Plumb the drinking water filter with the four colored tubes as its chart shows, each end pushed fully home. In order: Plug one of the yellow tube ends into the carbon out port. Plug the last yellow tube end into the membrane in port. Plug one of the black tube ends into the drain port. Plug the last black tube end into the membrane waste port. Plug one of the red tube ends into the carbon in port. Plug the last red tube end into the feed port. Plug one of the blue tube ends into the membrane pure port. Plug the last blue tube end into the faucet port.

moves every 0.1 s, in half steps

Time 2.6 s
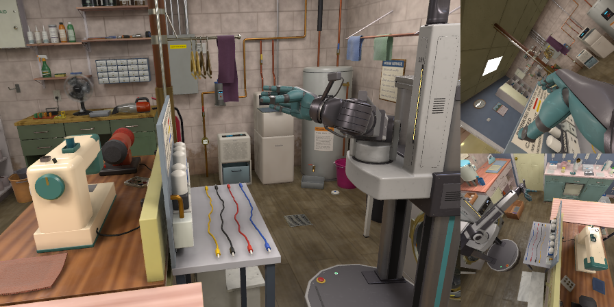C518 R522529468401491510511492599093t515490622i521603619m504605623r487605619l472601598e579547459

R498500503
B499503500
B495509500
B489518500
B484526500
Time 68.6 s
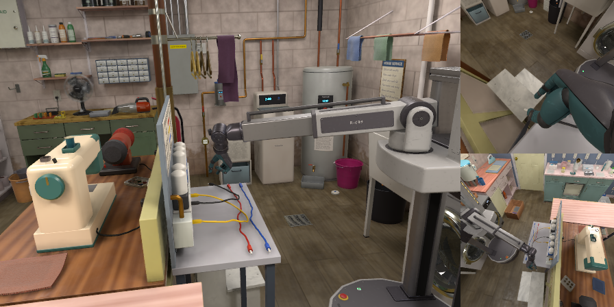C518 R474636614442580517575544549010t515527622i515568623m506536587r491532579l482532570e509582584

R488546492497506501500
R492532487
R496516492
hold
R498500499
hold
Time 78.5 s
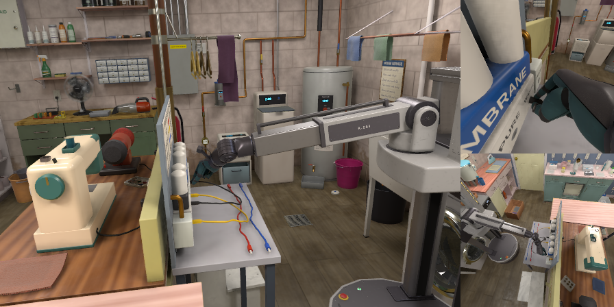C518 R456628569442581491485500599000t513542620i515564622m507533570r492529564l483531557e517587548

R502502501
R503500502t506528484
R504500501
hold
hold
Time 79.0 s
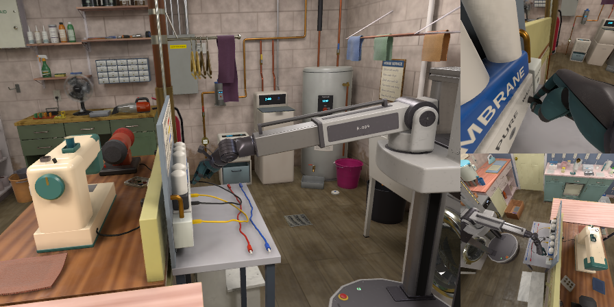C518 R456628569441580490484500599000t514542621i516563622m507533570r492529564l483531557e518587549

R500500500t502515493i503482495
Rt500501500i500501500r500500501
Rt500499500r500500499
R499500502r500500499
Rt500499500i500499500r500500499
Ri499500500
Rt500495499i499504500m500500501r500500501l500500501
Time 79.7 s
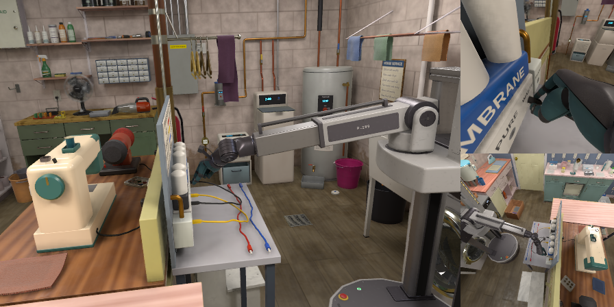C518 R456628569441580490484500599000t514539621i515566623m507533570r493529564l483531557e518587549

Rt500486500i499508500m500502505r499501507l500500502
Rt501484500i500508500m500501510r499501506l499500508
Rt501489501i500504500m500502512r499502509l500500510
Ri500501500r499502507l500501509
R500498500t500502501i500496500m499502507r499501506l500502507
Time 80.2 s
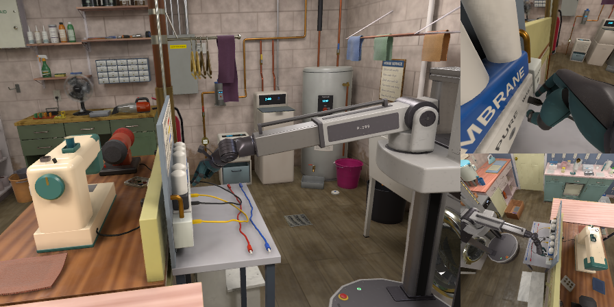C518 R456628569441580490484500599016t515524622i515574623m507535583r491531576l483531567e518587549

R506488502t500504500i500497500
R513476502t501512498i501489499m500500501r500500499l500500501
R524458497500496500500t500501500i500497500m500501501r501500500l500500502
R533448486500490500500
R538462465500478500500
